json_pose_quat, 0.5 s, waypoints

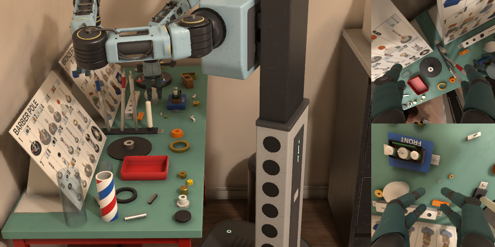R 417 -81 82, -1 0 -100, -58 81 0, 28, tips 19 -22 131, 19 22 131, -19 22 131, -19 -22 131. L 472 162 282, 0 0 -100, -10 -100 0, 112, tips 19 66 131, 19 -66 131, -19 -66 131, -19 66 131. Base. Camera -556 1457 906, 43 -77 -47, -89 -46 -5
{"right": {"position": [0.417, -0.081, 0.082], "rotation": [0.004, 0.306, -0.952, 0.001], "gripper": 0.028, "thumb": [0.019, -0.022, 0.131], "index": [0.019, 0.022, 0.131], "middle": [-0.019, 0.022, 0.131], "ring": [-0.019, -0.022, 0.131]}, "left": {"position": [0.472, 0.162, 0.282], "rotation": [0.000, -0.999, 0.049, 0.000], "gripper": 0.112, "thumb": [0.019, 0.066, 0.131], "index": [0.019, -0.066, 0.131], "middle": [-0.019, -0.066, 0.131], "ring": [-0.019, 0.066, 0.131]}, "base": [0.000, 0.000, 0.000]}

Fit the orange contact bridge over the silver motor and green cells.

{"right": {"position": [0.436, -0.015, 0.048], "rotation": [-0.001, 0.747, -0.665, 0.002], "gripper": 0.027}, "left": {"rotation": [0.000, -0.999, 0.049, 0.001], "ring": [-0.019, 0.067, 0.131]}}
